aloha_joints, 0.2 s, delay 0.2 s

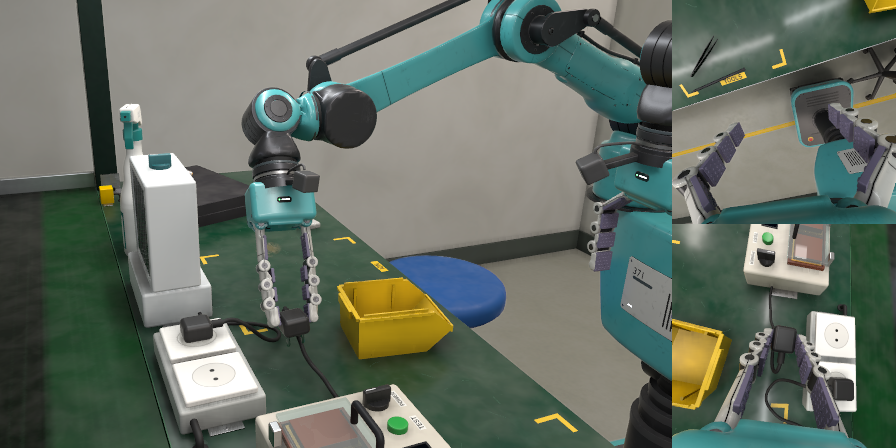R joints -7 65 110 33 85 -85, 763 47 90, 3 55 -84, 100 -1 3, 34. L joints 10 6 129 0 90 -10, 417 245 163, 0 0 -100, 0 -100 0, 116. Torso joints 87. Camera 953 758 478, -31 -89 -35, -95 32 3
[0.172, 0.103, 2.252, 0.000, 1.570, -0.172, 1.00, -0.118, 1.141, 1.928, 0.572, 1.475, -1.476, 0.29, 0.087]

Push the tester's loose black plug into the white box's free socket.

[0.172, 0.103, 2.252, 0.000, 1.569, -0.172, 1.00, -0.154, 1.056, 1.959, 0.492, 1.299, -1.118, 0.00, 0.087]
